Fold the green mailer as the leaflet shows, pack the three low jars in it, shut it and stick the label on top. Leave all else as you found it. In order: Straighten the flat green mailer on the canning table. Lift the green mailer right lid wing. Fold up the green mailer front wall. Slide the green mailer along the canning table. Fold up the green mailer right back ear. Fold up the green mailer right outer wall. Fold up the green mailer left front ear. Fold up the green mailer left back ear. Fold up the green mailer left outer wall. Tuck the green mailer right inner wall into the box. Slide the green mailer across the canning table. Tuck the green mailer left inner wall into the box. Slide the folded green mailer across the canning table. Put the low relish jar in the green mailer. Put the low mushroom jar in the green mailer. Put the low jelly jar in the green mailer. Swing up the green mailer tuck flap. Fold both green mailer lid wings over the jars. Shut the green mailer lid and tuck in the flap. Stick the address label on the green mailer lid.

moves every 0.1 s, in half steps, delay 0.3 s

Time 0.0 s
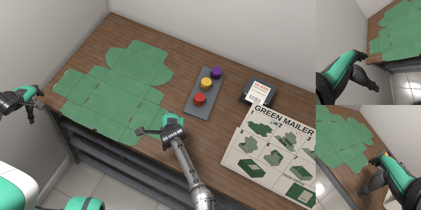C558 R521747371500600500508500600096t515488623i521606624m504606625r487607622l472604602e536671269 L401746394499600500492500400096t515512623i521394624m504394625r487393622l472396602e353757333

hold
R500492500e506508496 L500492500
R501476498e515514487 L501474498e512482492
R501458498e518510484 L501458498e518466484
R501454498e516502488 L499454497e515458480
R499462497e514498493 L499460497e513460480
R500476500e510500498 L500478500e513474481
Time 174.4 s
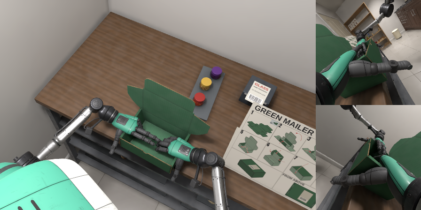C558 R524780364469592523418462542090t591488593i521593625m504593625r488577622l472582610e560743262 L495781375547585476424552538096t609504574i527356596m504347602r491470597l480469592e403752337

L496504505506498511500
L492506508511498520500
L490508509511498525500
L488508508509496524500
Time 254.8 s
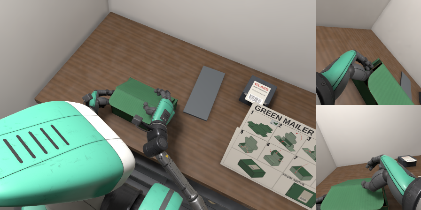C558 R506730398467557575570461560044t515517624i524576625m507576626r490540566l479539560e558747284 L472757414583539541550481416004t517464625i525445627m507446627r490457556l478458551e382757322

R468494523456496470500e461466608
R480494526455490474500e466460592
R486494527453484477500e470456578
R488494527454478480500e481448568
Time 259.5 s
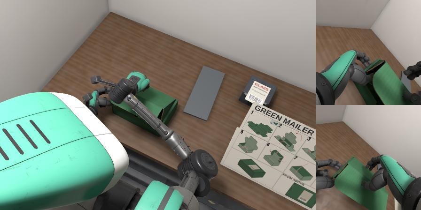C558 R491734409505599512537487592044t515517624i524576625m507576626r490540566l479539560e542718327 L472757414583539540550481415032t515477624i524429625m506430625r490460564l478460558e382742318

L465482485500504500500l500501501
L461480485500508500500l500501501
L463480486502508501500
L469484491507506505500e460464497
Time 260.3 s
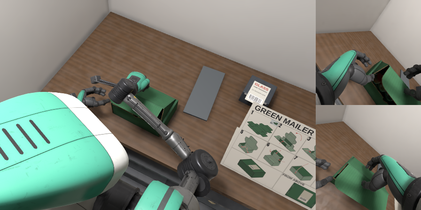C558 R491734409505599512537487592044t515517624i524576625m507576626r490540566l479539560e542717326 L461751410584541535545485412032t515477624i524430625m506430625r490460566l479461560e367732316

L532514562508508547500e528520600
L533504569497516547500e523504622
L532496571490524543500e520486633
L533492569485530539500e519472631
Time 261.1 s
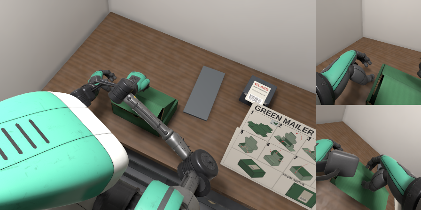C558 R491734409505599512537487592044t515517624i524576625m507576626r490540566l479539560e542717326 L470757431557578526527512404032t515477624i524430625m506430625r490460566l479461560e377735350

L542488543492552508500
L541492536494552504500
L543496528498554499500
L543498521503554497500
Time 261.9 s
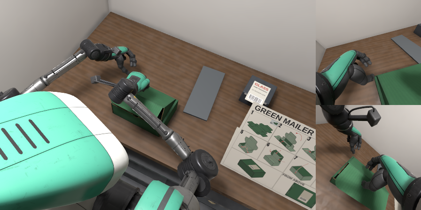C558 R491734409505599512537487592044t515517624i524576625m507576626r490540566l479539560e542717326 L487755449540589477450500413032t515477624i524430625m506430625r490460566l479461560e395719382

L535514496519550491500
L532516492521550492500
L530518491523548493500
Rt500500499 L529518489525548493500
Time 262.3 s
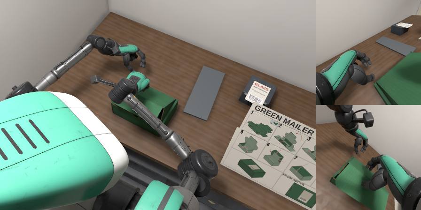C558 R491734409505599512537487592043t515518625i524576625m507576626r490540566l479539560e542717326 L495757450534590471421510439032t515477624i524430625m506430625r490460566l479461560e407717386

L526522485527548492500
L524522485529546493500
L523524482530544496500
L521522481530544496500
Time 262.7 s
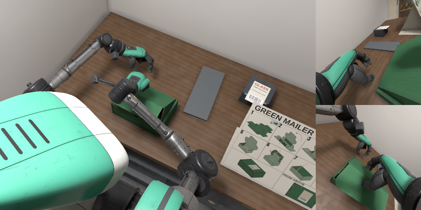C558 R491734409505599512537487592043t515518625i524576625m507576626r490540566l479539560e542717326 L501761448529592475406522474032t515477624i524430625m506430625r490460566l479461560e419714388

L521522481531544498500
L519520482529540500500
L512512488518524499500
hold
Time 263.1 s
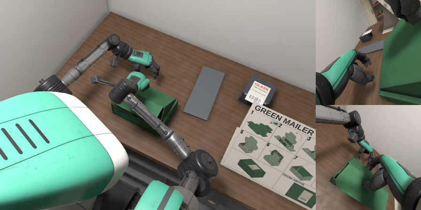C558 R491734409505599512537487592043t515518624i524576625m507576626r490540566l479539560e542717326 L505766444526596486404527511032t515477624i524430625m506430625r490460566l479461560e429710388

hold
L498500499i500501500m500501500
L495500496t500496500i500505500m500505500
L494500489500502500500
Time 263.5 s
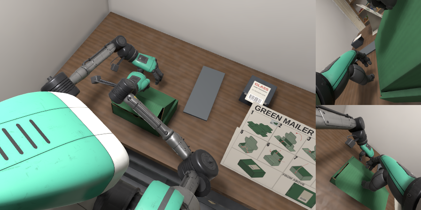C558 R491734409505599512537487592043t515518624i524576625m507576626r490540566l479539560e542717326 L507768443524597492408525529032t515477624i524430625m506430625r490460566l479461560e432708388

L493500486t500496500i500505500m500505500
L493500486t500496500i500505500m500505500
L491500485i500505500m500505500
L491498485t500496500i500505500m500505500
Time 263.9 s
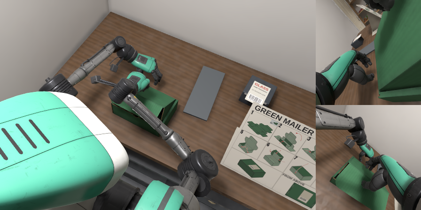C558 R491734409505599512537487592043t515518624i524576625m507576626r490540566l479539560e542717326 L507768441524597492408525529024t515473624i524434625m506434625r490460566l479461560e429711388

R500508496500502500500 L493498486500502500500t500496500i500505500m500505500
R502516490500506500500 L493500486t500496500i500505500m500505500
R502520490500506500500 L495500491t500496500i500506500m500505500
R503520493500506500500t500499501 Lt500496500i500506500m500505500
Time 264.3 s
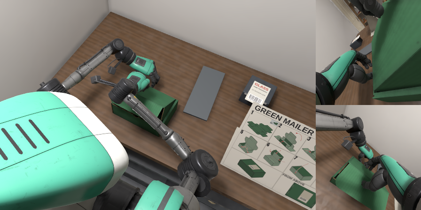C558 R491734409505599512537487592043t515518624i524576625m507576626r490540566l479539560e542718326 L505768438524597492408525529014t515469624i524440626m506440625r490460566l479461560e424715386

R504518500503504497500 Lt501496500i500506499m500505499
R505518502508502497500 Lt500496500m500504500
R504516502514500493500t499501500 Lt500496500
R502514501519500491500t498502500 Lt500496500
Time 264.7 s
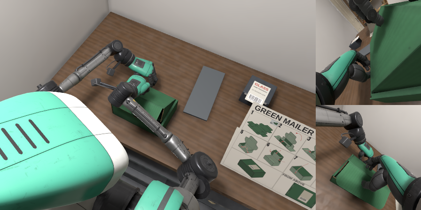C558 R492738407505599512541487590044t516517625i524576625m507576626r490540566l479539560e542720325 L504768437524597492408525530004t515465624i524446626m506447626r490460566l479461560e422716386

R502514501523500488500 Lt500496500
R501516498523500488500t498503499 L498500499t501495499i499503499m500503499
R501518498523500488500t498504499 Lt502484493i497510496m499508495r500500498l500499498
R501518498525500489500t497505499e511504485 Lt503474487i496515494m499513492r500500497l501500497
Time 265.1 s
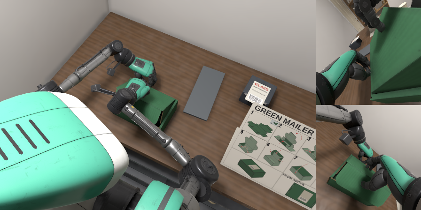C558 R493741408509597520541478588046t516515625i524576625m507576626r490540566l479539560e543721322 L505768437524597492408525530000t515461624i524447626m506449626r490460566l479461560e422716386

R501518498525500487500 L498500499t503472486i495516493m498514491l501500497
R501518498525500487500t497506500 Lt503475487r500500497l501500497
R502520496523500488500 Lt503481490i493512494m500508495r500500497
R500522496522500490500t498507500 Lt502486491i494510495m500504498l500500498
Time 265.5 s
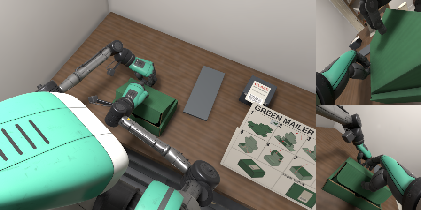C558 R493744408518591538538458582046t516515624i524576625m507576626r490540566l479539560e545723319 L505768437524597492408525530000t516452622i525449625m504454623r490460564l479461558e423716386

R498524495520500489500 Li495511495r500500497l500500498
R497524492520500489500t500504500 Li497513494l500500498
R497524492517500490500t501503500 Lt504487493i496511495r499499497l500499498
R495522491514500493500 Lt503490495i496509496m500501500r499499497l500499498
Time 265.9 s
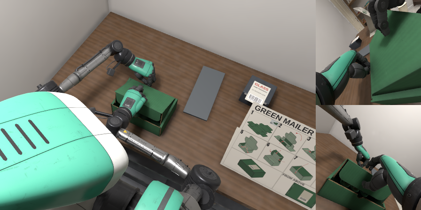C558 R492748407524582552535442574043t513518624i524576625m507576626r490540566l479539560e544726316 L504768436524597492408525530000t515445619i523452624m505461619r491460561l479461555e422716386

R498514495t502501500 Lt501498499i497503499m500497502l500499498
Lt500505502i499500500m501494503r500499497l500499498
Lt499511504i501498501m501491505l500499498
Rt502500499 Lm500491505r500498500l500499500
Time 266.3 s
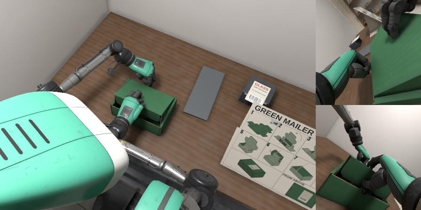C558 R492752405529574561531433567042t513520624i524577625m507577626r490540566l479539560e543728314 L504768436524597492408525530000t515445619i524454624m505460619r490459557l479460552e422716386

R500502500500498500500m499499499 Lt498511503i501499501m500491505r500499503l501500502
R499502493494494504500t502500500m499498499 Lt497510502r500500504l501501503
R498504486483492508500t502500500i499498500e518492495 Li501499500r500501503l501501503
R495506482479492508500e517492497 Lm499490506r500501502
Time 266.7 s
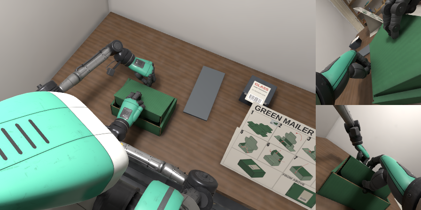C558 R492752405529574561531432567043t514519624i524577625m507577626r490540566l479539560e544728314 L504768436524597492408525530000t515447619i525451625m505460619r490458556l478458551e422716386

R495506482478494510500t500505500i499497500m500498500e512496497 Lt496509502
R494506484477498512500t500508499i500495499m500496499r500500498l500500498e505498498 Li502498501l500500501
R493506486475500511500r500500497 Lt496509502i502497501m498489507
R492508488474500510500t499497501i500498500m501498500r500500501l500500501
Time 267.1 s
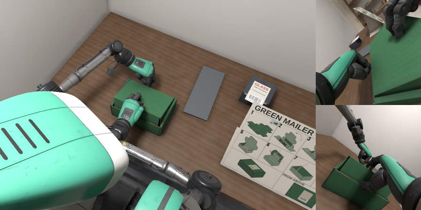C558 R491754402522582553530442576046t516517624i523578626m506578625r490540566l479539560e547726313 L504769436524597492408525530000t515448618i525452625m505461618r490459560l479459554e422717386

R494510489474498510500t499494501l500500501
R495508491476500509500 Lt495509502i502496501
R496510494478500510500m500497500
R497512497479500508500 Lt495510502m497489507
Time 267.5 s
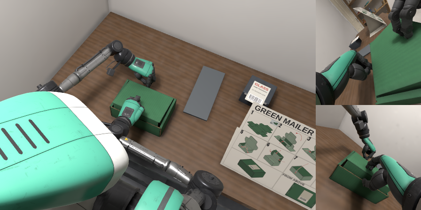C558 R489756399515592537534460585041t516521624i524576625m506578625r490540565l479539559e547726313 L504768436524597492408525530000t515449617i526452625m505461618r490459560l478459555e422716386

R497512497482500507500m500496500 Li503496501
R499512497487500505500i500501500 Lt494509502m497488508r500500501
R499512497489500504500m500496499
Rm499497499 Lt494509502
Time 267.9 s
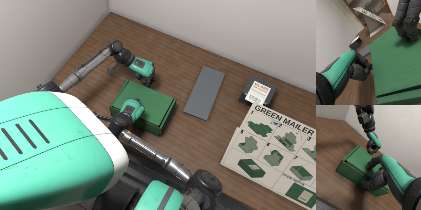C558 R488758397509597524535475590044t515518624i523576625m507578626r490540566l478539559e546726314 L504768436524597492408525530000t515450617i526453625m505462618r490459560l478459555e422716386

R500502500 Lm496487508
hold
Li503495502m496487509
hold
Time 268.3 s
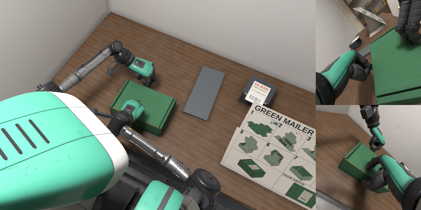C558 R488760397506598516536483592043t515518624i523576625m506575625r490540566l478539559e545727314 L504768436524597492408525530000t515450616i526453624m505463618r490459561l478459555e422716386

R502490501 L499500508500496500500
R502476501i500499500m500500501 L497500516500492500500
R502466501 L496498520500490500500i499500500m499497501
R500470500m500502500e504488511 L496498518500490500500t499502502i498501500m501500500
R500482500 L497500512t501511503i498500500m502499500r500501505l500502505
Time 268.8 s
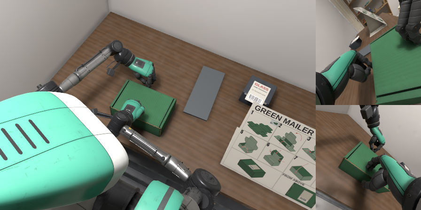C558 R488759396506599516536483592043t515518624i523576625m506574625r490540566l478539559e545727314 L504768437524597492408525529000t514453617i529449626m502453625r490459561l478459555e422716386

R500492500 Lt501507503i498500500
R500498500i500501500 Lt501505503
Lt501502502m501500500
Lt502500501i500499500
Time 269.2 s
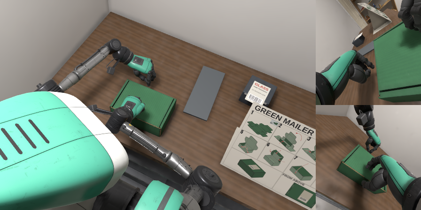C558 R488754397506598516536483592043t515517624i523576625m506576625r490540566l478539559e546725316 L503768441525597494406525523000t511460620i527449626m502450626r490459562l478460556e422716386

Lt502498500m501500499
Lt502498501i500498501
L499498497i500497501m501500499
Lt501498501m501500500
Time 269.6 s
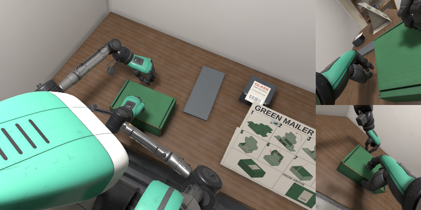C558 R488753397506599516536483592044t515517624i523576625m506576625r490540566l478539559e545725316 L504768441525597494406525523001t512466623i525451625m504449626r490460566l478461560e422716386

Lt501497500
Lt501496500
Lt501496501m501500500
Rt500499500i500501500m500499500
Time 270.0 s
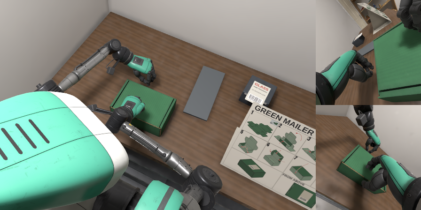C558 R488753397506599516536483592044t515517624i523576625m506576625r490540566l478539559e545725316 L503768440525597494406525523000t514464624i524450626m505449625r490460566l478461560e422716386

Rt500493501i499509501m500491497 Lt501496501
Rt500483501i496516501m499475480 Lt501491497i498505498m500505498l501499499
Rt500478500i495524499m500469459 Lt502485494i497508497m499508496r500500497l501499498
Rt500479498i494520497m501479460 Lt502482492i497509496m499509495l501500497
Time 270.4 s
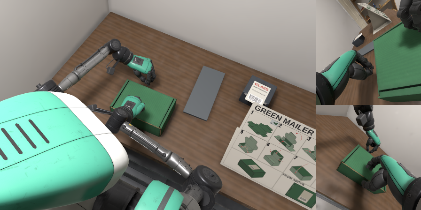C558 R488753397506599516536483592044t515517624i523577625m506576625r490540566l478539559e545725316 L503768440525597494406525523000t515460625i524449626m506449626r490460566l478461560e422716386

Rt500486497i495512497m501493472 Lt503479490i497510495m499510494r500500497l500500497
Rm500499490 Lt503478489i497511495m499510494r500500497
Rm500500495 Lt503476487i497512494m497511493r500500497l500500498
L500500500r500500497l501499498
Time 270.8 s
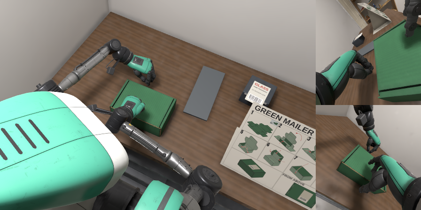C558 R488753397506599516536483592065t515493624i517603625m506543583r490540566l478539559e545725316 L503768440525597494406525523000t515457624i523451625m506451625r490460563l479461557e422716386

Rt500499500 Lt502478488i497511495m496509494r500500497l501499498
Rm500500499 Lt501487493i497505498m496505497l500499498
Lt500496497i498500500m497501499r500499497l500500498
Lt500508502i499497501m502496503l500500498
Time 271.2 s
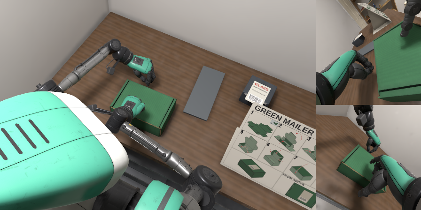C558 R488753397506599516536483592071t515488623i515605624m506543575r490540566l478539559e545725316 L503768440525597494406525523000t516456623i525452625m508451624r490460560l479461555e422716386

Li500498501r499499499l500499499
Lr499499501l500499501
Lr499499502l500500502
Rt500503501i500498501 L500500500500498500500t499506501r500500502
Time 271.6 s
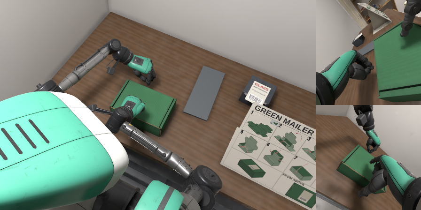C558 R488753397506599516536483592072t515487623i515605624m506543574r490540566l478539559e545725316 L503768441525597494406525523000t515451620i525450625m504453623r491459557l479460552e422716386

R525494507499500502500t500512502i500488502 L494486499503488499500r500500502l501501501e462512496
R565486516499502508500t500517502i500483502 L485462500507472499500m500496501l501500501e420528489
R595480522501502512500t500515501 L475448493508460497500r500500501
R607482525505500509500t500511500i500490500 L469450480508454497500l500500501
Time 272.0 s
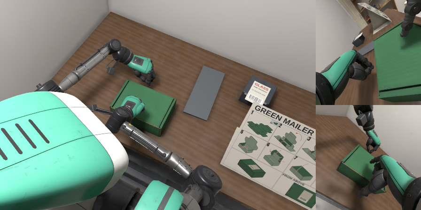C558 R488753397506599516536483592070t515489623i515604624m506543574r490540566l478539559e547724315 L503768441525597494406525522000t516453620i525449626m505453624r490459559l478459554e419717386

R610486524510500507500t500510500i500490500 L463456470505452498500
R611492521515502505500t500512500i500490500e553476445 L460464463500452500500
R610498518519504502500t500511500i500490500e547478442 L457470459496452505500
R610504518523506497500t500509500i500489500e536484444 L457474459491454509500t500492497i499505498m499505498r500500501
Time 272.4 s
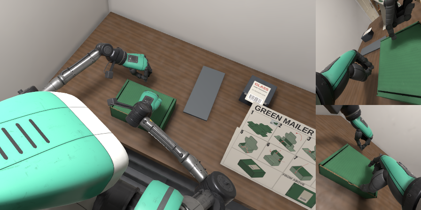C558 R505750401501599517537484591044t515506625i515588626m506543574r490540566l478539559e556721309 L499759440526596507403526499000t516456620i525449626m505450624r490459560l479459555e403722382

R609512515525508493500t500507500i500494500e526490446 L455476463485456513500t502481492i497510495m499510495r500500499l501500499
R608516513528510491500t500502500i500495500e518496449 L452472470480458515500t503478490i496511495m500512494r500499497l500499498
R607520510528514486500i500497499e509504456 L461476479480468515500t502488496i497505498m501506497
R604524507530516482500t501504499i501493499m500500499r500500499e499514462 L479488488489484510500t500501501i499500500m501500500r500499497l500499498
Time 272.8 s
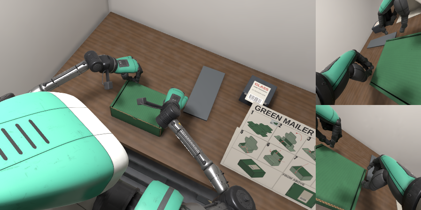C558 R532750407501595532540471587023t515520625i515573626m506543574r490540566l478539559e567716295 L488752430518598513410521461000t515456620i525451625m504450624r490459561l478460555e385722375

R604524507529520480500t500502500i499500500m500501500r499500500e491520472 Lt498509503i500498501m500497502r500499497l500499498
R603526504528524477500i499501500e482526481 Lr500499499
R603522504527526473500m500500501e476530494 Lr500500501l501501501
R604522502526530470500e471532507 Lt498507502m500497501r500501503l501501502
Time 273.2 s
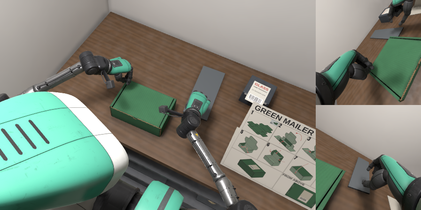C558 R553753410512587548544452576019t515522625i516569625m506543574r490540566l478539559e568717288 L481748426508599506418510443000t515449619i525450625m504453623r490458557l478459553e383722375

R604522502524534469500e468532523 Lr500501503l501501502
R603520504523536468500e464526541 Ll500501502
R600518507521536468500e461522559
R596516510518536469500e456512579 Li500499500r500500501
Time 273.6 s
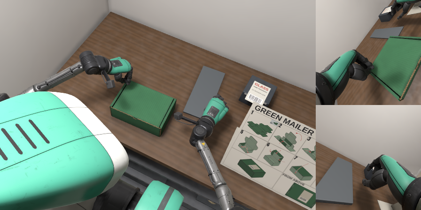C558 R576757412537571559546430555018t515523625i515570625m506544574r490540566l478539559e564723286 L481748426508600506418509443000t516452619i526449626m505453624r490458558l479459553e383721375

R581516510514532473500
R545504507509520484500
hold
Li500501500
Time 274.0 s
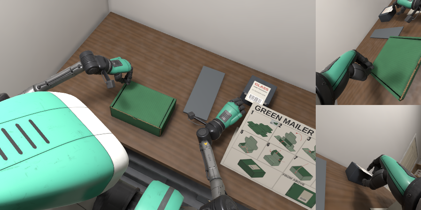C558 R602761413568549554538413530018t515523625i515569625m506543575r490540566l478539559e554727302 L481748426508600506418509443000t516452619i526449626m505453624r490458560l478460554e383721375

hold
hold
hold
Li499501500
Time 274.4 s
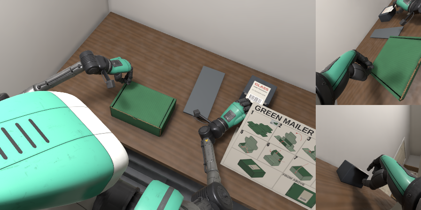C558 R605761413573544552536410526018t515523625i515569625m506543575r490540566l478539559e552727305 L481748426508600506418509443000t516453619i526448626m505452624r490458560l478460555e383721375

R499498502
hold
Lt498504501
Li499501500
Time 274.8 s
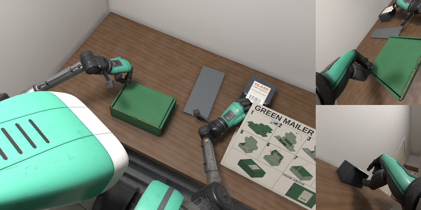C558 R605761414573544552536410525018t515523625i515569625m506543575r490540566l478539559e552727305 L481748427508600506418509443000t516454620i526448626m505451624r490458560l478460555e383721375

Rt500503499 Li499501500
R507500503t500507499i500496500
R516498509t500506500 Li500501500
R521498516500502500500i500495500 Li500501500
R523498517t500503500i500495500 Lt499501501
R520498513500502500500t500504500i500495500 Lm501501500
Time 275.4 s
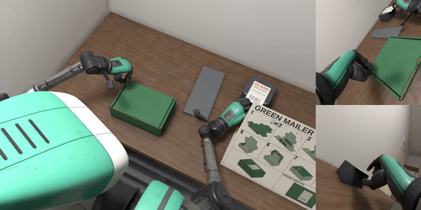C558 R606761414574544552536410525013t515527624i515568625m506543574r490540566l478539559e552726306 L481748426508600506418509443000t514457620i525450626m505450625r490458560l478460555e383721375

R519496513t500505500i500495500 Lt499500501
R514498508t500504500i501495500
R507498505t500504500i501495500 Li500501500
R502500501t500505500i501495500 Lt499500500i499501500m500501499
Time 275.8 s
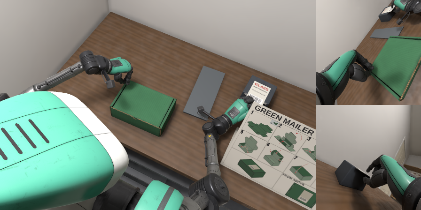C558 R610761417574544551536410525007t515531624i515563625m506543574r490540566l478539559e550725311 L481748427508600506418509443000t514458621i525451625m505450625r490458560l478460555e383721375

Ri500495500
Rt500505500i500495500
Rt500505500i501495500
R500498500t500503499i501496499
